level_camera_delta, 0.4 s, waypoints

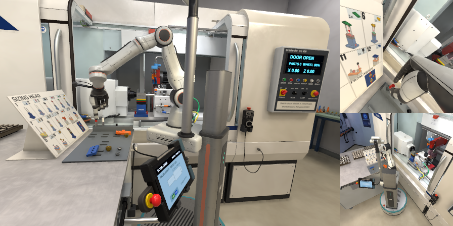R -461 245 1022, 0 100 0, -39 0 92, 7, tips 21 46 176, 22 86 178, 9 62 106, -14 57 94, -30 55 85. Base. Camera 1273, 1 20 98, 100 -4 0

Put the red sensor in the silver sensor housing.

R500514500500500500501t500500500i499501500m500500500r500501500l500500501 B500500500
